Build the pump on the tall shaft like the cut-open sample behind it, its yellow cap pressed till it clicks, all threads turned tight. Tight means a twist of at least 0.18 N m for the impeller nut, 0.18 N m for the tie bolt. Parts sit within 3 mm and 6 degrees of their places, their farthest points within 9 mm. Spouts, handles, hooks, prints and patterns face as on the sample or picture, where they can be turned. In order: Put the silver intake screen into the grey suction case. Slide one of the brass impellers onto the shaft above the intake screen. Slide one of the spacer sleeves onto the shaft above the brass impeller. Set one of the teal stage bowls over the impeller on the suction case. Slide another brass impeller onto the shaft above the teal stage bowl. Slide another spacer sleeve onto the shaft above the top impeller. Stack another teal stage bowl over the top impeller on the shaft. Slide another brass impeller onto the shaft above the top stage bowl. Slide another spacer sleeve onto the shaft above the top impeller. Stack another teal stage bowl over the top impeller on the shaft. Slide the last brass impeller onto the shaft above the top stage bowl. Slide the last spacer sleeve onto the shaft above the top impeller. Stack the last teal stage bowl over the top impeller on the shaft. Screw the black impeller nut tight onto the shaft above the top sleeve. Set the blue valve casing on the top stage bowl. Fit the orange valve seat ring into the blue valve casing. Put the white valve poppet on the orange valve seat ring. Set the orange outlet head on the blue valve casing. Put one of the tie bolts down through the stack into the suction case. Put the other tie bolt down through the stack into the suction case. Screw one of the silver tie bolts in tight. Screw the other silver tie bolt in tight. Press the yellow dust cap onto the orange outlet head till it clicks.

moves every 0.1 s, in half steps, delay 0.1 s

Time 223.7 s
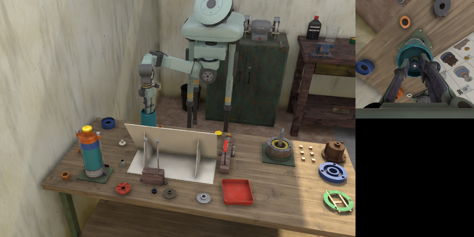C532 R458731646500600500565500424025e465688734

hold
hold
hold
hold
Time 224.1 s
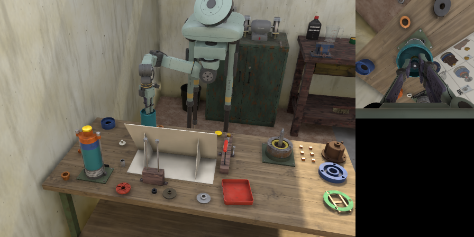C532 R458731646500600500566500425018e465688734

hold
hold
hold
R500500500500524500500
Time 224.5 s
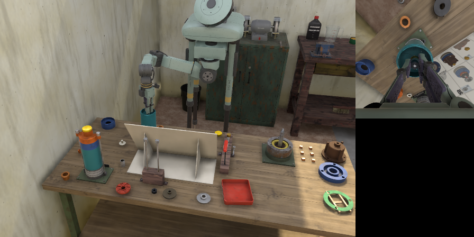C532 R458731646500600500566500424017e465688734

R501500498500566500500e507476501
R500500497500596500500
R500500497500604500500
R500500497500606500500
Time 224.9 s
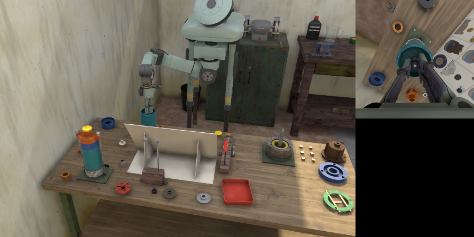C532 R458731645500600500528500404017e466684734

R500500497500606500500
R500500497500608500500
R497500497500606500500e503492497
R497500497500606500500e500500497
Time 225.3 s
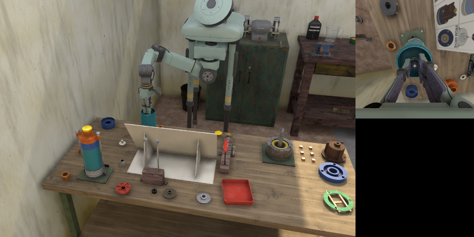C532 R458731645500600500451500413017e468678734

R497500497500606500500
R497500497500608500500e498504496
R497500500500606500500
R497500500500606500500e497508497
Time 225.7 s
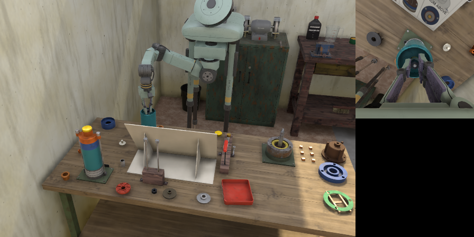C532 R457731644500600500401500485017e468678734

R497500500500606500500e496508499
R497500500500608500500
R497500500500606500500e498504499
R496500502500608500500
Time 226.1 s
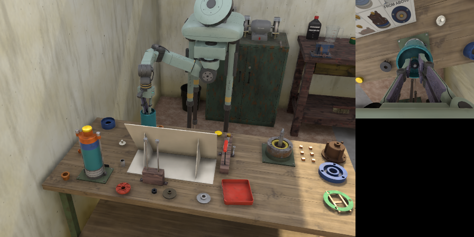C532 R457731645500600500420500560017e468679734

R497502503501606498500e502498501
R499502502501608498500e497506500
R499502502500606500500
R500502503500606500500e500502500
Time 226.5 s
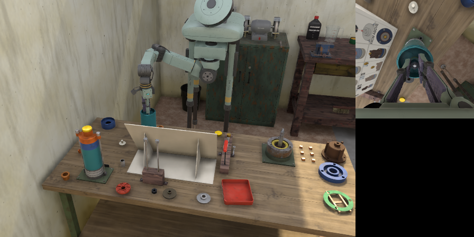C532 R457731645500600500478500598017e468679735

R500502503501608498500e498504499
R500502503501608498500e503494500
R502502501501608498500e498502499
R502502501501608498500e498502499
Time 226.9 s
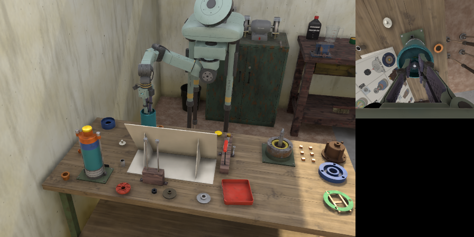C532 R457731646499600499562501578017e468678735

R502502501501608498500
R502502501501582498500
R500502500500540500500
hold
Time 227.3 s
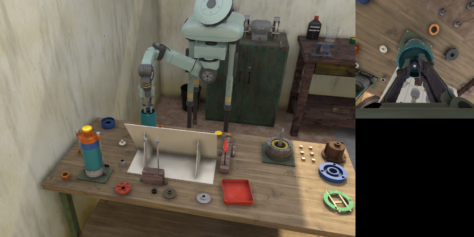C532 R457731646499600500596501526017e469675735

hold
R500502500500500500510
R500502500500500500508
hold
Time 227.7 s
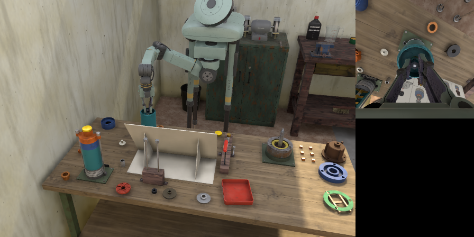C532 R457731646499600500598501521018e469675735

hold
R500500500500492500500
R498500499500456500500
R498500499500416500500
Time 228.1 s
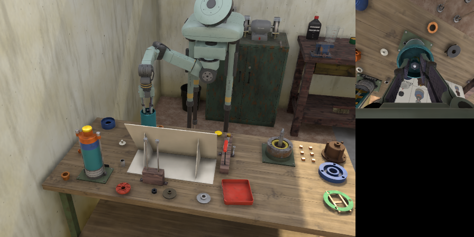C532 R457731646499600500596501528025e469676735

R498500499500396500500
R498500499500394500500
R497500497500396500500e488534493
R498500496500394500500
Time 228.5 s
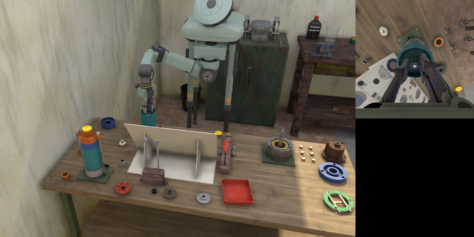C532 R457731646500600500559500581025e467680735

R500502497500394500500
R501500498500394500500
R500500497500392500500
R500500497500392500500
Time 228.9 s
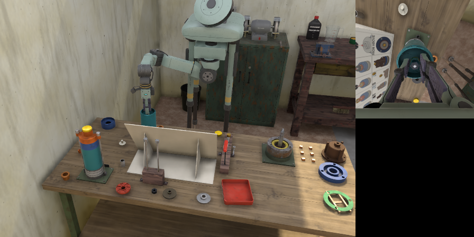C532 R456731645500600500484500599025e465687734

R503502497500392500500e501494498
R504502498500394500500
R503500500499392502500
R501500498500396500500e502494501
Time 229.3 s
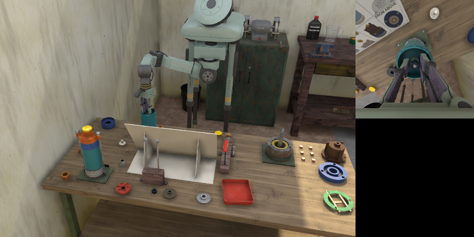C532 R457732644500600500412500547025e464689733

R503500500500394500500
R503498500500392500500
R503500500500394500500e502496501
R502502501500394500500e505484504
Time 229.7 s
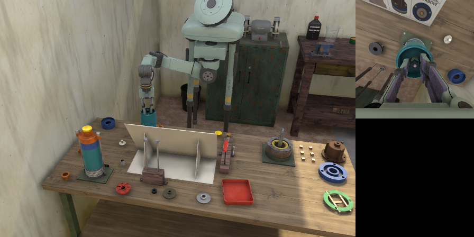C532 R457731644500600500402500479025e464689733

R502500504500394500500
R502500501500392500500
R502500501500392500500e502496504
R502500501500392500500
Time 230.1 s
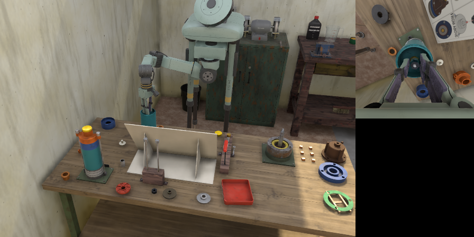C532 R458732645500600500446500416025e464689733

R500500503500394500500e499506502
R500502503500392500500e501500506
R499500504500392500500e503490505
R499500504500400500500
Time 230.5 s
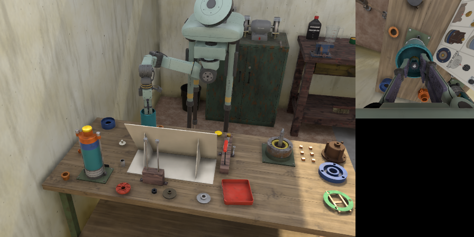C532 R458732645500600500524500403025e465688734

R499500502500440500500
R498500499500476500500
hold
R500500500500500500483
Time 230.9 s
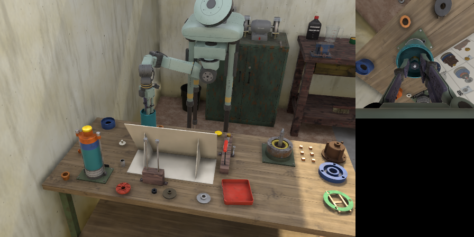C532 R458732646500600500567500425025e464689734

hold
hold
hold
hold
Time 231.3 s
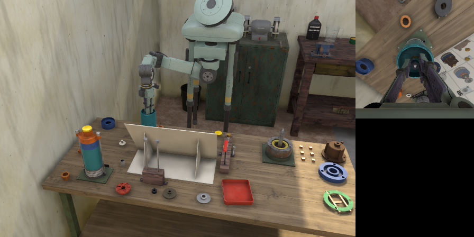C532 R458732646500600500567500426019e464689734

hold
hold
hold
R500500500500508500500
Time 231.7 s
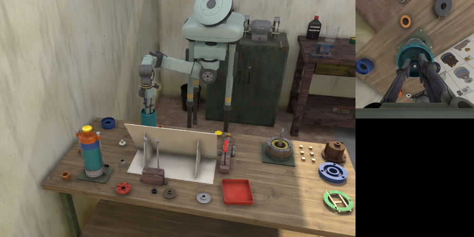C532 R458732646500600500567500426018e464689734

R501500498500546500500
R501500498500588500500
R501500498500606500500
R501500498500608500500
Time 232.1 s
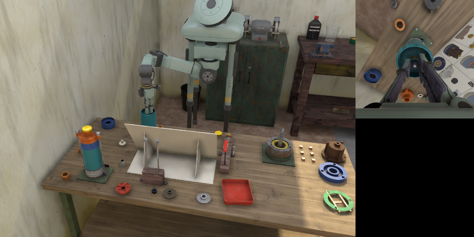C532 R458732645500600500538500408018e465687734

R500500497500612500500e510468500
R500500497500612500500
R500500497500616500500
R500502497500616500500
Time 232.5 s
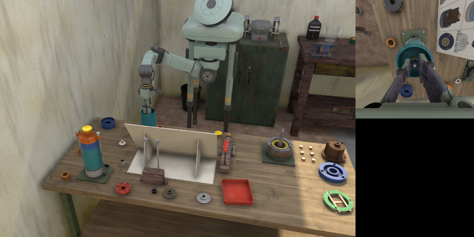C532 R458731645500600500451500413018e468679734

R498504499500612500500e500498500
R497504497498616499500
R496504499498618499500e499504502
R496504502500616500500e499504502
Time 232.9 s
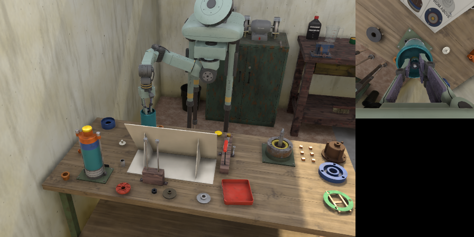C532 R457731644500600500403500477020e468678734

R497504500500612500500e500500500
R497504497500614500500e498506499
R496504499502614501500
R496504499500616500500e499502502
